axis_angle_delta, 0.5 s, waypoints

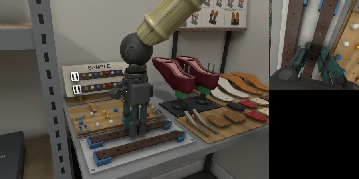R 738 -16 20, 0 0 -100, 100 -3 0, 33. Camera 291 218 325, 83 -43 -35, -45 -89 2

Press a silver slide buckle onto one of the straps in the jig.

position: 0.1 -0.1 0.9; rotation: -0.06 -0.32 -0.95 0.1; gripper: 3.7
